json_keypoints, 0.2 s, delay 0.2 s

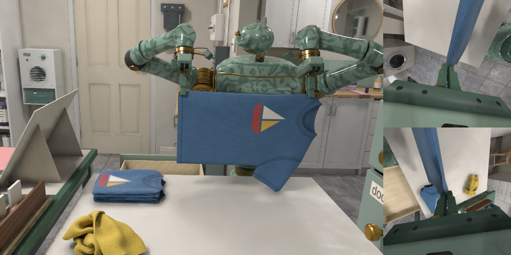R 448 -292 1160, 40 4 -92, 91 13 40, 4. L 403 145 1165, 37 5 -93, -92 -10 -38, 4. Base. Camera 1565 -180 1346, -96 -7 -26, -8 100 3
{"right": {"points": [400.1, -296.4, 1270.1, 436.6, -293.6, 1155.2, 458.5, -290.5, 1164.7]}, "left": {"points": [358.2, 139.9, 1276.4, 392.1, 144.2, 1160.8, 414.1, 146.7, 1169.8]}, "base": [0.0, 0.0, 0.000]}

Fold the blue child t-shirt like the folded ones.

{"right": {"points": [427.1, -292.9, 1245.6, 465.4, -289.9, 1131.5, 483.6, -287.3, 1139.4]}, "left": {"points": [384.7, 144.8, 1250.2, 420.7, 148.4, 1135.3, 439.1, 150.5, 1142.8]}, "base": [-0.1, 0.0, 0.000]}
